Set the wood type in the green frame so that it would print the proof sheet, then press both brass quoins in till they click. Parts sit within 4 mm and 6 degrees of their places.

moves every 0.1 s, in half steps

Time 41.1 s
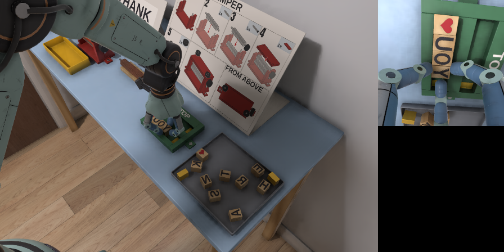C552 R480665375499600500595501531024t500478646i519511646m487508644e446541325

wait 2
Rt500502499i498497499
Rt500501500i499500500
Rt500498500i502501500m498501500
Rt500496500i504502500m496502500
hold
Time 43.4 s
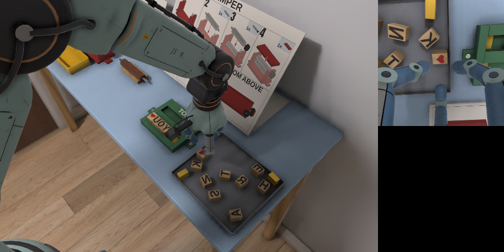C552 R506658358500600500482500598037t500473646i523514646m477513646e454540316

R505504496501488498500
hold
hold
R497512501
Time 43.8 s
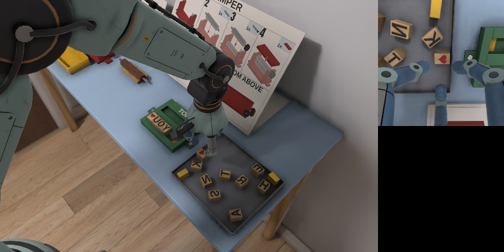C552 R506658358500600500479500598037t500473646i523514646m477513646e454540316

R496524502
R497530501
R500530500
R500524500
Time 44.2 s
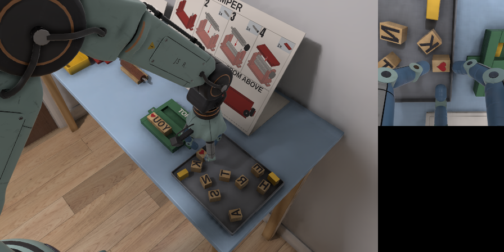C552 R506664358500600500479500598037t500473646i523514646m477513646e456542318

R500518500
hold
R500502500
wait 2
Rt500505500i497498500m504498500
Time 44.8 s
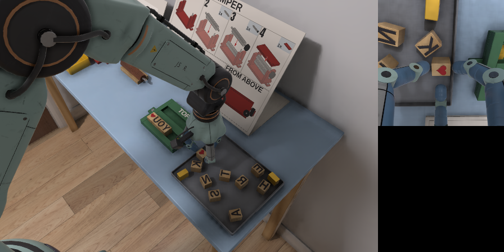C552 R506666358500600500479500598037t500473646i523514646m477513646e457543319

hold
Rt500505500i497498500
Rt500501500i499499500
Rt500504498i495497498m505497498
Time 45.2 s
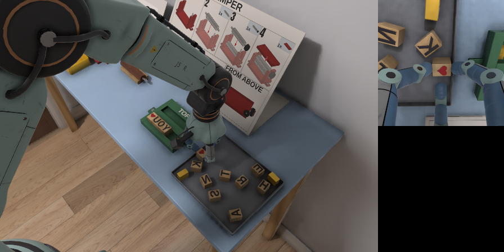C552 R506666358500600500479500598029t500478647i521512646m481511646e457543318

hold
R500492500i495496498
R500478500t500503499
R496464502500512500500
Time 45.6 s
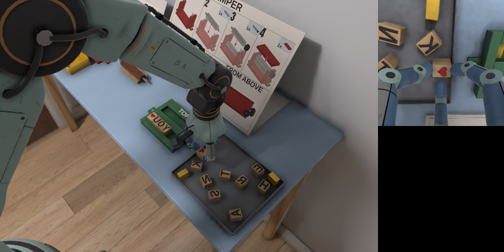C552 R506664358500600500479500598024t500479646i519513646m485508644e456542318

R490456505501536503500
R479460511504560505500
R467472520507574504500
R459486525508580502500
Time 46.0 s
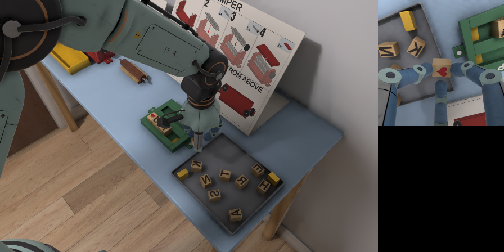C552 R501656361499600504519497598024t500479646i518512646m485508644e451538315

R455494524506582501500
R454498526507584500500
R454502526507586500500i498495499
R455504524508582498500
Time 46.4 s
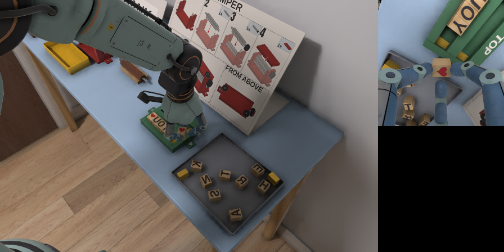C552 R491655366503600508573492568024t500479646i519512646m485508644e445535315

R458508523508580498500
R467512520505568499500
R481516512504546498500
R492512505503526499500
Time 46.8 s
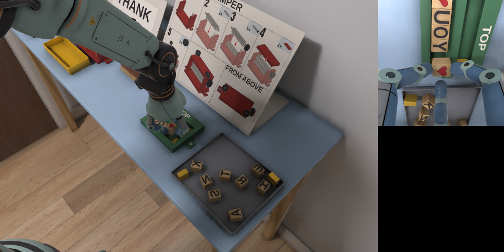C552 R485658370510599509596488525025t500479646i520512646m485508644e442534316

hold
hold
R500500500
hold
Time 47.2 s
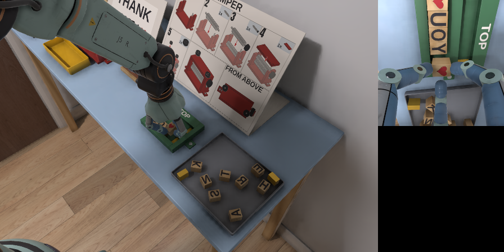C552 R484658370510599510597488521025t500479646i520512646m485508644e442534316

R498506499501500498500
R499516497503502499500
R499520497504502500500
R501518498
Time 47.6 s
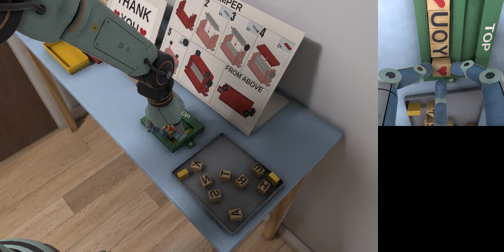C552 R484662370510599512597488520025t500479646i520512646m485508644e443535317

R499512497i496495498
R497506498
R498504499495500504500
R501508503491500511500
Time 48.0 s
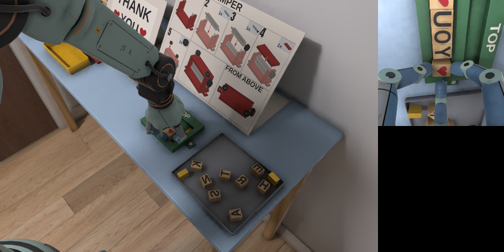C552 R484663370508599509598490520024t500479646i519512646m485508644e444536318

R504512505487500513500
R504512505488500512500
R501506505492500509500
R497502505
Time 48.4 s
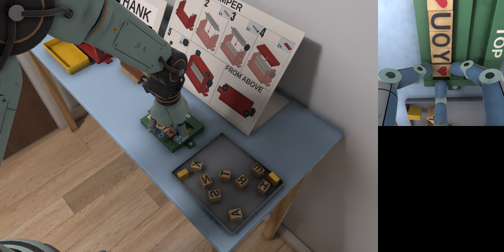C552 R484665371500600502598500520024t500479646i519512646m485508644e447540322

R497500505
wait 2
Rt500502499i497496498
Rt500501500i499499500
Rt500499500i501501500m499501500
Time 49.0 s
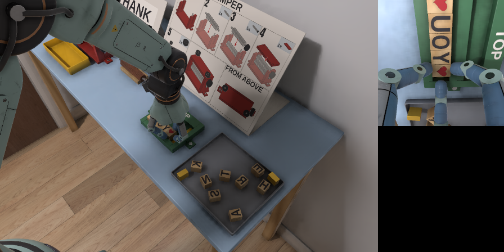C552 R484665371500600502598500520025t500478646i519512646m485508644e447540322

Rt500497500i503502500m497502500
Rt500496500i503501500m496502500
hold
Rm496502501
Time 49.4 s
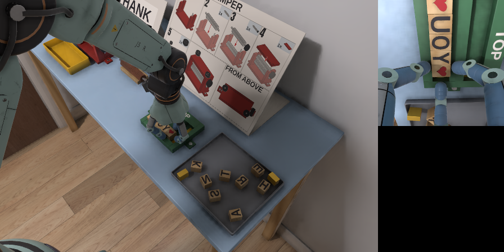C552 R484665371500600502598500520032t500474646i522513646m482510644e447540322

Rt500499500i501500500m496502501
R500498500m496502502
R500486500500496500500m497502501
R501472498500488500500
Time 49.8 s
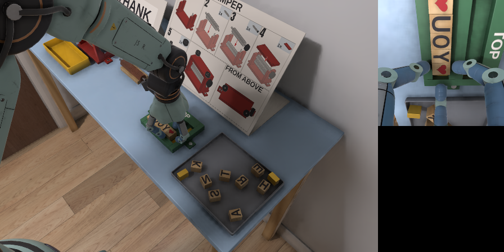C552 R484663371500600502597500523036t500474646i523513646m478513646e447539322

R507468492500460500500
R511470486500430500500
R518478478498414499500
R525486471498408499500
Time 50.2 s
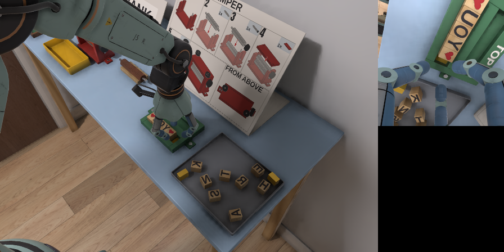C552 R487657367499600502573499569037t500474646i523513646m477513646e446536318

R527492467498406499500
R528496465498406499500
R525498466498406499500
R525500466498406499500
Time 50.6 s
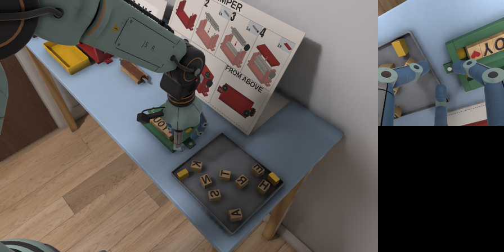C552 R492656360499600500510500599037t500474646i523513646m477513646e447536315

R528500465500404500500
R527502467500406500500
R527504467499410497500
R523504470499416497500
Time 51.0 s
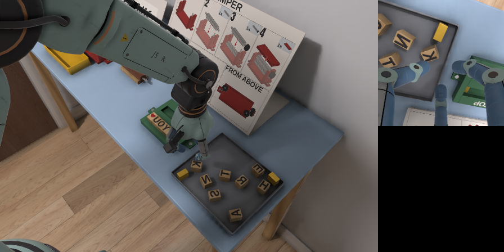C552 R498657353500600500445500583037t500474646i523513646m477513646e449536313

R516504477501436498500
R510504487500460500500
R505504496498480499500
hold
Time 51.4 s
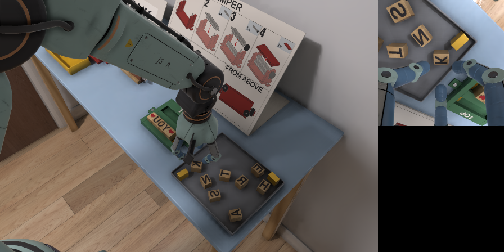C552 R500658350500600500425500566037t500474646i523513646m477513646e450536312

hold
hold
R500512500
R501524498500502500500
